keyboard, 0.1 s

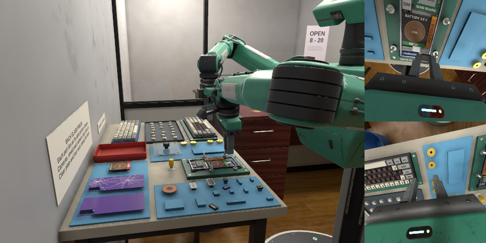R 104 260 993, 0 100 0, 15 0 -99, 36. L 153 320 790, 7 99 12, -16 -10 98, 20. Base. Camera 377, 0 27 96, 100 1 0

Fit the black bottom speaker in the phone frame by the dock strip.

L> f6 x3
